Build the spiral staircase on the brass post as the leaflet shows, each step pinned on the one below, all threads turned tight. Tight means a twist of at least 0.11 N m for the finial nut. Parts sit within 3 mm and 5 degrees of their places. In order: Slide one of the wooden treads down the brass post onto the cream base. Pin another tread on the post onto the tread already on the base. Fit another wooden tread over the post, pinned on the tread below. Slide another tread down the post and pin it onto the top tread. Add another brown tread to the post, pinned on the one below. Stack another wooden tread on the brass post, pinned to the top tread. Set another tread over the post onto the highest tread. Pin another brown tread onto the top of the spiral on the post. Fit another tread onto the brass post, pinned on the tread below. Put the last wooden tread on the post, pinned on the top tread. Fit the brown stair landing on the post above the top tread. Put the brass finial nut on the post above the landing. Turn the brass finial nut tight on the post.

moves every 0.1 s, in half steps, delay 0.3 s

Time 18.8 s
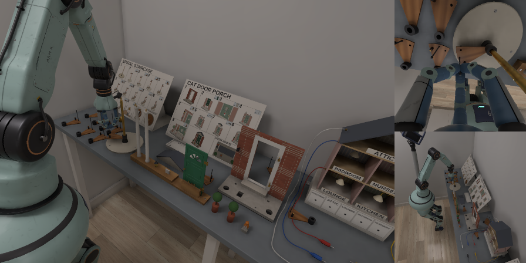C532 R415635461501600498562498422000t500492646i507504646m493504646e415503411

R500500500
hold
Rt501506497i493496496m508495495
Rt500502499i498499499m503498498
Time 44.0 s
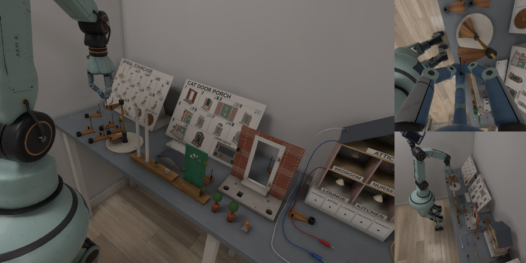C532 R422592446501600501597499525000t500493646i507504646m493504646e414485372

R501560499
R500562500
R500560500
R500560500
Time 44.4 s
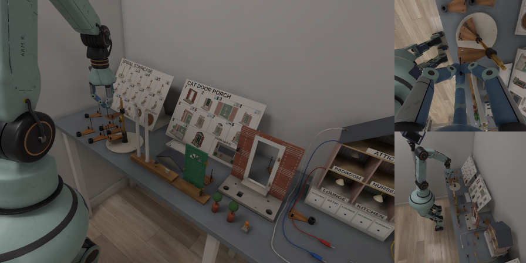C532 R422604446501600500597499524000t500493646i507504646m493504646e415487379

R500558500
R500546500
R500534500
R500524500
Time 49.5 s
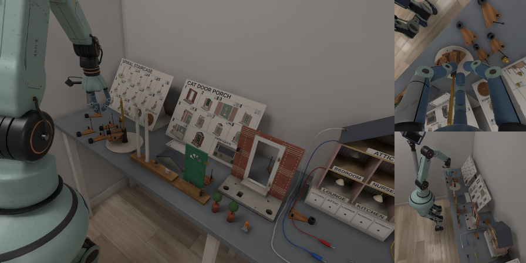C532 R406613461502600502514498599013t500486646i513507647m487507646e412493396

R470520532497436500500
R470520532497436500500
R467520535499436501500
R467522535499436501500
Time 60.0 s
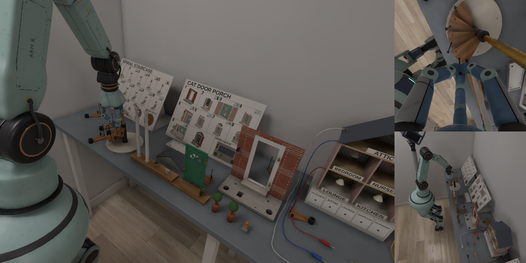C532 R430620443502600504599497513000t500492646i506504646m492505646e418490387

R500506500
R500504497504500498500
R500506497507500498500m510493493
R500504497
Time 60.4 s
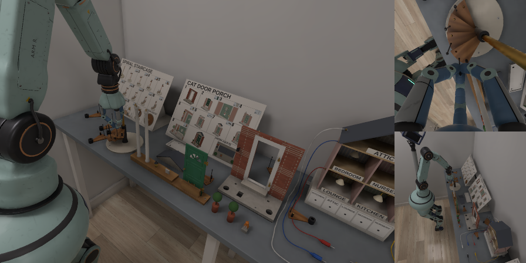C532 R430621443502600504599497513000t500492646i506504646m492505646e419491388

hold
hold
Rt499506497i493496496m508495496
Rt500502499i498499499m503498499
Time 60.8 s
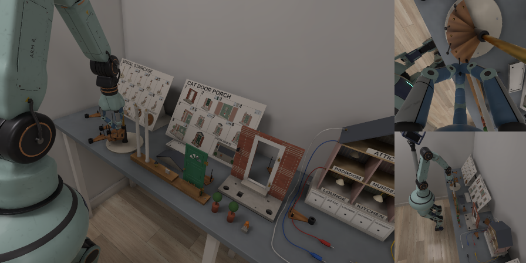C532 R430622442503600507599496513000t500492646i506504646m492504646e419490387

Rt500499500i501501500m499500500
Rt500497500i503502500m497501500
Rt500495500i504502500m496502500
hold
Ri503502500m499501500
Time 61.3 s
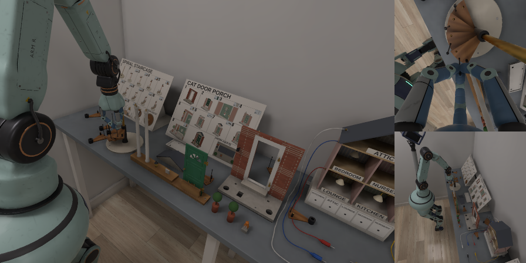C532 R430622442503600507599496513003t500491646i507504647m491505647e419490387

Ri502502500
Rt500499500i502501500
hold
hold
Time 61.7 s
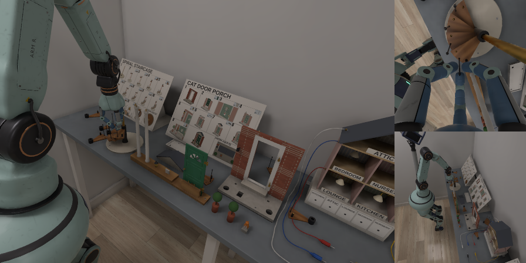C532 R430622442503600507599496513011t500486646i511507646m488507647e419490387

R497474500500498500500
R492450500500494500500
R466446504500484500500
R435458510497474500500m500501500
R417488515494468500500
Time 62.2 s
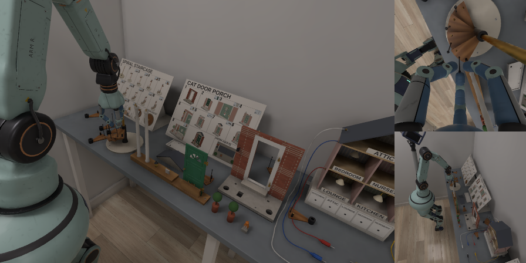C532 R429617442503600507599496515012t500486646i512507647m488507647e417488383

R414516520494464500500
R426532534496464502500
R440538551494464503500
R462538569494462503500
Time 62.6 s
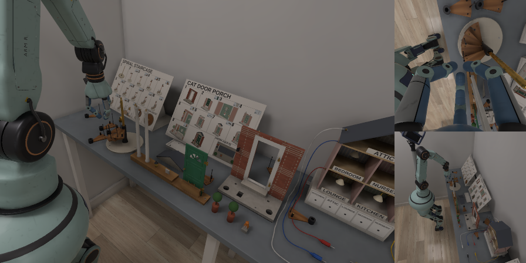C532 R414613445502600505593496537012t500486646i512507647m488508647e414488382

R482538582496462502500
R495544586497466500500
R501550581499472501500
R501552554499480501500
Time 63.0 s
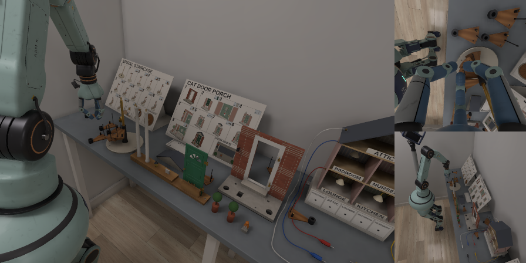C532 R405621459501600501579499561012t500486646i512507647m488508647e411495400

R501548525501490501500
R502528507503496500500
R501510501
hold
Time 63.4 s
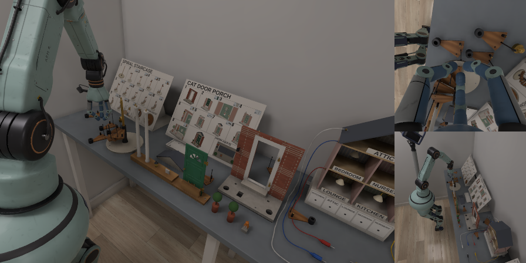C532 R404631471500600499569500573012t500486646i512507647m488508647e411504414

hold
R500506497
R500514494500498500500
R501518496
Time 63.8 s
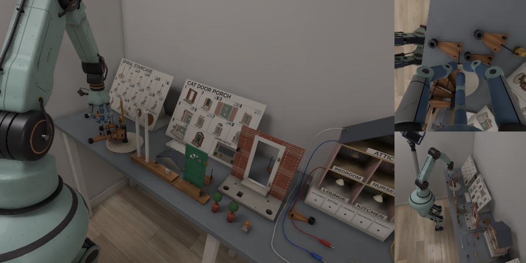C532 R405633471500600500568500573012t500486646i512507647m488508647e411505414

R500522497
R500524500
R500522500
R500518500
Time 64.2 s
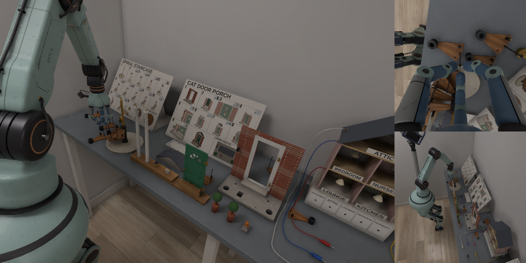C532 R405636470500600500568500574012t500486646i512507647m488508647e411506415

R500514500
hold
R500502500
Rt500505500i496498500m504497500
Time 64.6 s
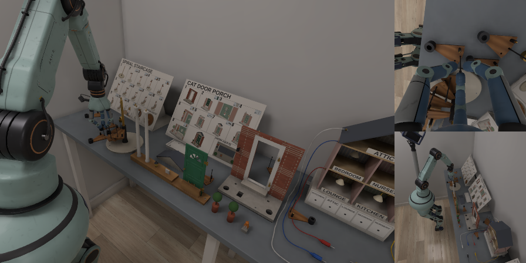C532 R405640470500600500568500573012t500486646i512507647m488508647e411509419

hold
Ri496498500m504497500
Rt500505500i495497500m505497500
Rt500505500m505497500
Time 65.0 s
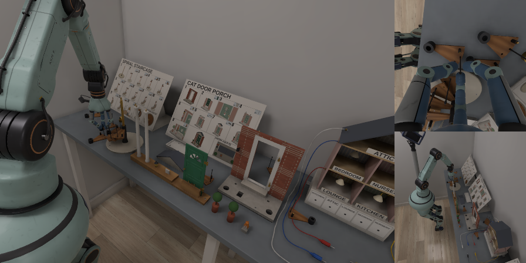C532 R405641470500600500568500573007t500489646i510506647m490506647e411509419

Rt500501500i498499499m502499499
Rt500503497i494497495m506496495
Rt500506496i490494493m510494493
R500498500t500508495i489494493m511493493
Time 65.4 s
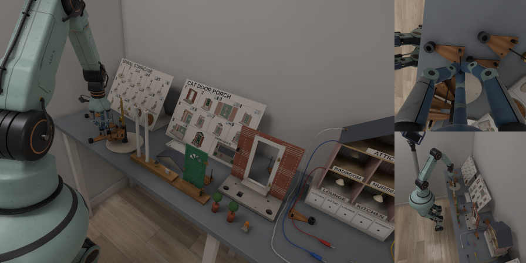C532 R405641470500600500568500573002t500492648i508505648m492505648e411509419

R500492500m511494494
R500484500
R500472500
R500460500
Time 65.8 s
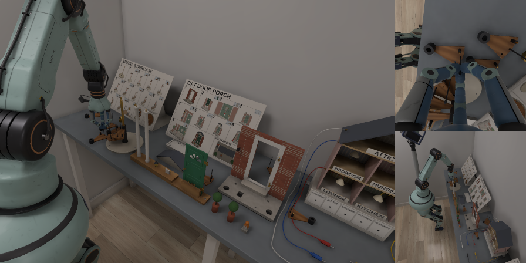C532 R405640470500600500568500573000t500492646i507504646m493504646e411508418

R500452500
R500450500
R500456500
R500468500
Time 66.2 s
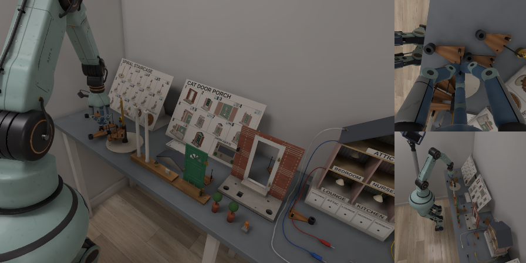C532 R405632470500600500568500573000t500492646i507504646m493504647e411504414

R500484500
hold
hold
hold
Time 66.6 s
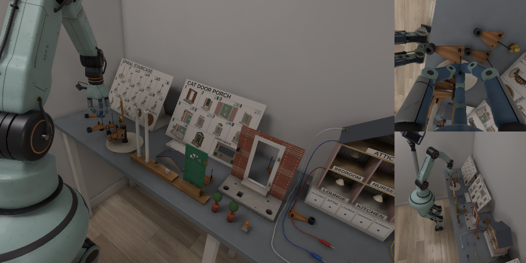C532 R405625470500600501568500573000t500492646i507504646m493504647e411501409

R501476496500514500500
R503448489499530501500
R505432474499546501500
R509432462499558501500
R512438453500564500500
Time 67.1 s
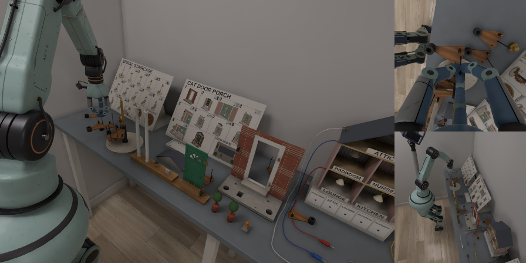C532 R405622470500600500573500569000t500492646i507504646m493504647e411499406

R513444449499566499500
R516450449497564500500
R517454450499564501500
R519456454499564501500
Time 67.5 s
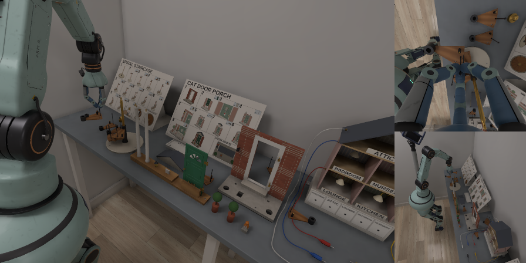C532 R407608461499600501595500532000t500492646i507504646m493504647e412491391

R522456457497564500500
R529456464497566500500
R537454469497566500500
R543454475497564500500
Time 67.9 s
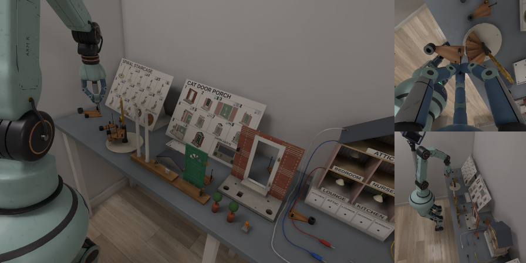C532 R411598451499600500599501484000t500492646i507504646m493504647e414487377

R546454483497562500500
R551454490497564500500
R556454496497564500500
R565456498497562500500
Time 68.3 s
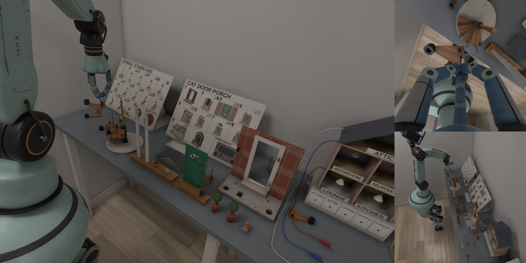C532 R419588444498600500579501439000t500492646i507504646m493504647e414485368

R568460501497558500500i491494494m510494493
R558482500499546499500
R541506500499532499500
R523510502499518499500
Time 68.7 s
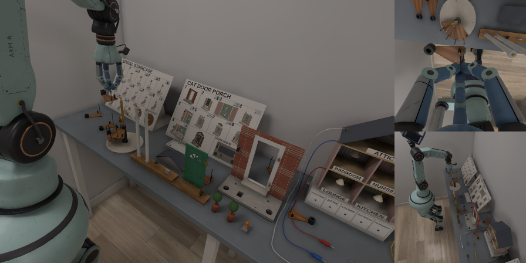C532 R432578444497600500542501409000t500492646i507504646m493504647e414485367

hold
hold
hold
R497510497503504497500
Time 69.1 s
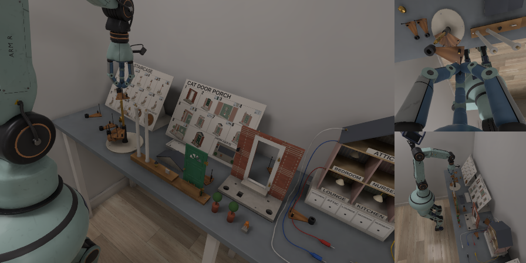C532 R440578444497600499522500403000t500492646i508503646m494504646e414485369

R498520496504508498500
R500522497504506498500
R500520500
R499518501
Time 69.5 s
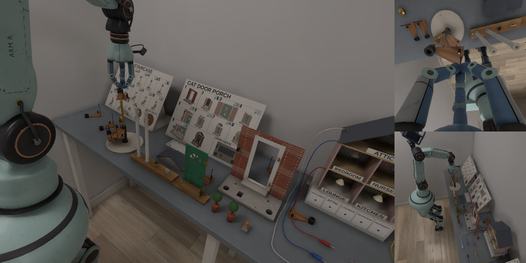C532 R439579444498600500521501402000t500492646i508503646m494504646e414485368

R500516500
R500514500
R500512500
R500510500
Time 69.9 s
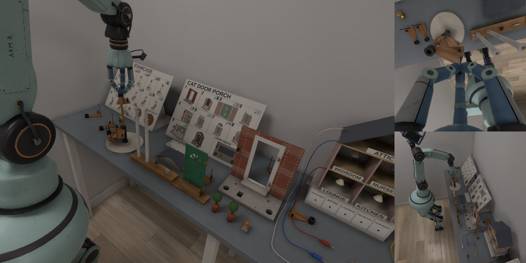C532 R439583444498600502519502402000t500492646i508503646m494504646e414485369

R500508500
R500510500
R500512500t500508495i490496495m509494494
R500514500
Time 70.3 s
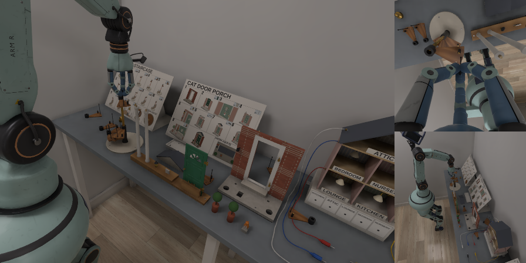C532 R439586444498600502519502402000t500492646i508503646m494504646e415485370

R500516500
R499522501
R499528501
R500536503
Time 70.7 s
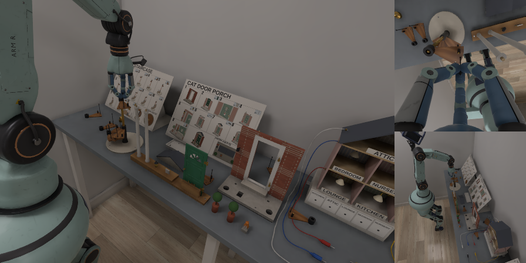C532 R439589444498600502519502402000t500492645i507504646m493504646e415485371

R500546500
R500552500
R500554500
R500556500
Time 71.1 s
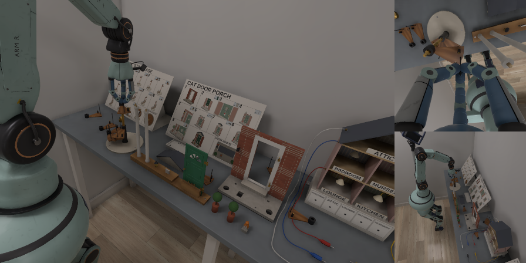C532 R439595444498600502519502402000t500492645i507504646m493504646e417486375

R500554500
R500544500
R501532499
R501522499
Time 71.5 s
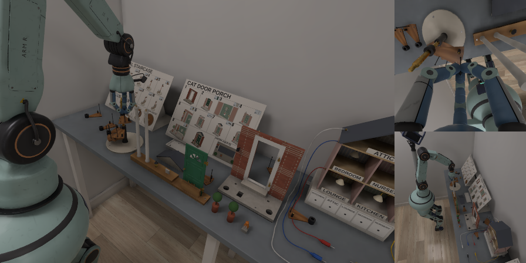C532 R439607444498600501519502402000t500492645i507504646m493504646e419489382

R500514500
hold
R500502500
hold
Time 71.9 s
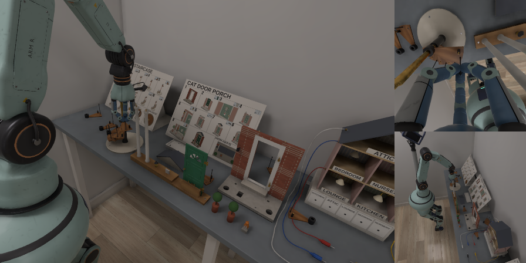C532 R439614444498600502519502402000t500492645i507504646m493504646e421490386

hold
R499502501497500500500
R499504504494500497500
R499506504t500507496i490494494m510494494
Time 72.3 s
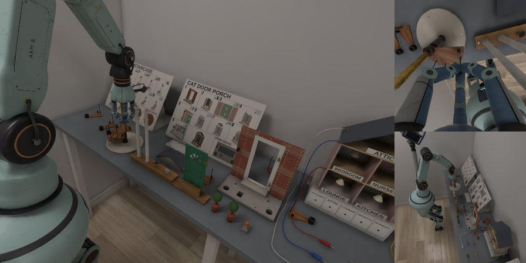C532 R439614444498600502519502402000t500492645i507504646m493504646e421490386

R499508501
R500508497
R501508499
R500508500
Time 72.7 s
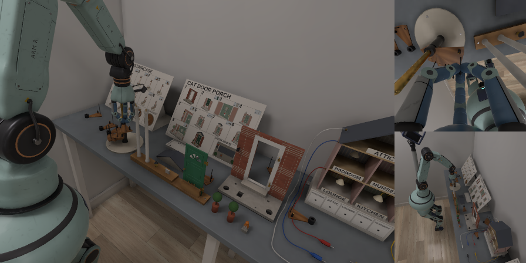C532 R439616445499600499519499402000t500492645i508504646m493504646e421491388

R500506500
R501506499504498501500
R501506499506498503500
R501504499504500501500
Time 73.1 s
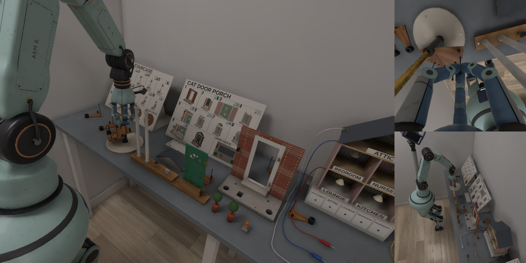C532 R439617444499600499519499402000t500492645i508504646m493504646e421491389

hold
hold
R499500501t500505498i492496496m507495496
Rt500502500i497499499m502498499
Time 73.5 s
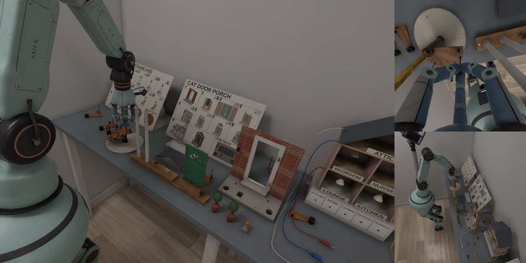C532 R440618444498600502519502402000t500492645i508504646m493504646e422491388

Rt500499500i501500500m499501500
Rt500497500i503501500m497502500
Rt500496499i503501499
hold
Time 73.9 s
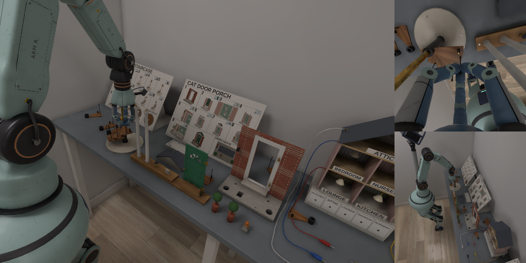C532 R439618444498600502519502402002t500492646i508505647m492505647e422491388

Rt500499500i502501500m497501500
Rt500499501i502501501
Rt500498501i501501501
Rt500498501
hold
